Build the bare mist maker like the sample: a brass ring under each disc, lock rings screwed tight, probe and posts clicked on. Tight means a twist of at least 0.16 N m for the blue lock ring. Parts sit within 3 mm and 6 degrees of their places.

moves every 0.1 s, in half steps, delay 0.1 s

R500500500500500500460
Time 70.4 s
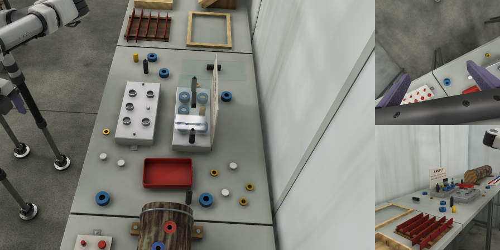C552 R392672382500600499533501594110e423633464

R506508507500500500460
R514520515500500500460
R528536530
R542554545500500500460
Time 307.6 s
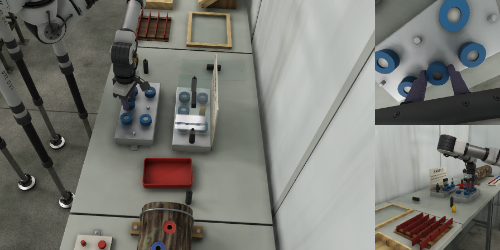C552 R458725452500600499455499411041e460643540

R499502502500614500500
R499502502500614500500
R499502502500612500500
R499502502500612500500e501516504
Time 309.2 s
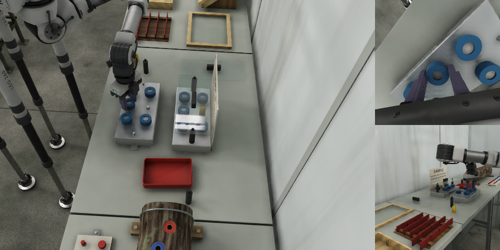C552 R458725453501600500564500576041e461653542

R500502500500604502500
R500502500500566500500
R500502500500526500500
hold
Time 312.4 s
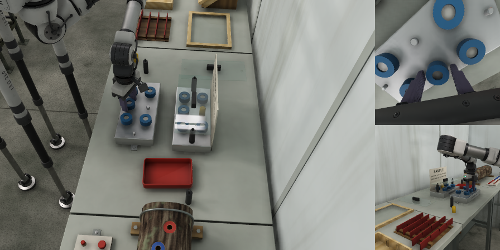C552 R458725453500600500464500407050e460643539

R500500500500470500500
hold
hold
hold
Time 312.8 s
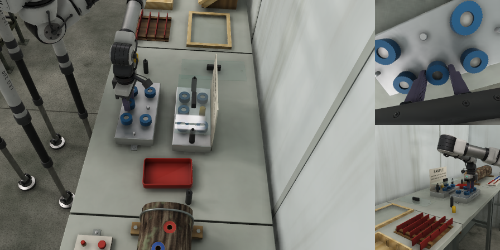C552 R458725452500600500483500402041e460643539

hold
R500500500500506500493
R500500500500532500500
R500500500500562500504
R500500500500586500500
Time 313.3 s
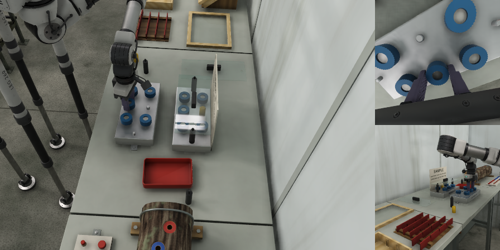C552 R458725452500600500467500406041e460643539

R500500500500602500500
R500500500500608500500
R500500500500608500500
R500500500500610500500
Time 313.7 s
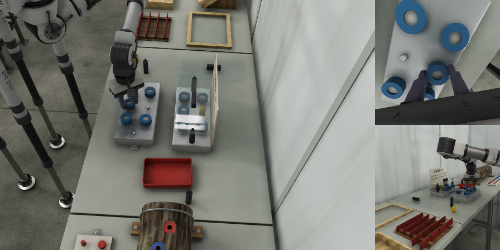C552 R458725452501600500411500454041e461646540

R500500500500610502500
R500500500500610502500
R500500500500610500500e501516506
R498500500500610500500
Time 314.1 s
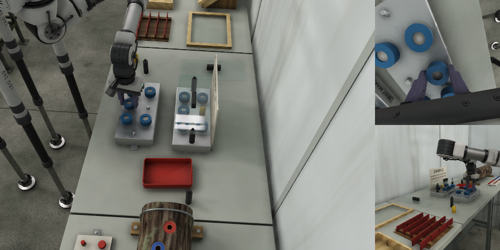C552 R458725453501600500406501534041e461648540

R498500500500610502500
R498500500500610502500
R498500500500610502500
R498500500500610502500
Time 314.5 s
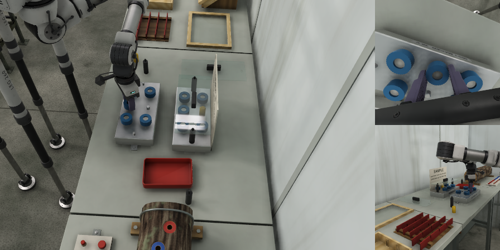C552 R458725453501600499460501592041e461651541

R498500500500610502500
R498500500500610500500
R498500500500610500500
R498500500500610502500
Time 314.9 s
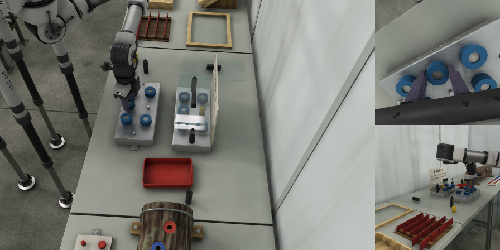C552 R458725452501600499540501592041e461652542

R498500500500610502500
R498500500500610500500
R498500500500602500500e501514504
R498500500500564500500
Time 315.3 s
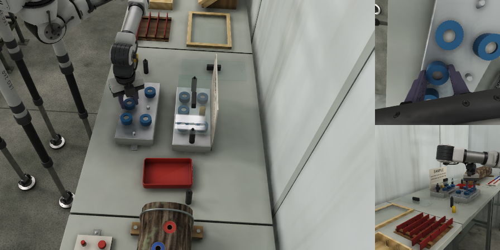C552 R458725452501600499594500534041e461654542

R498500500500524500500
hold
hold
R498500500500498500510
R498500500500498500509
